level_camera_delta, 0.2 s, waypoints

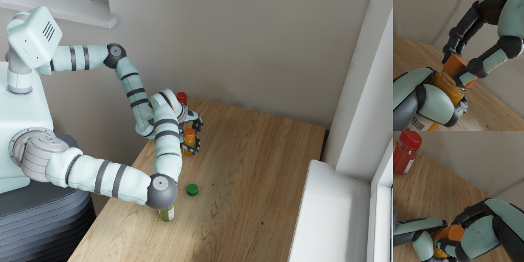R -25 901 982, 0 100 -1, 80 1 60, 26, tips 23 19 104, 19 57 105, 3 58 105. L -7 950 943, 46 13 -88, -89 0 -46, 0, tips 14 -38 99, 18 -46 101, 5 -36 101. Camera 997, 0 67 74, 100 0 0

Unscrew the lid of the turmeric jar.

R500500500500495500487t487537482i498474488m502486494 L499502500499503500500t499477487i499510495m499506497
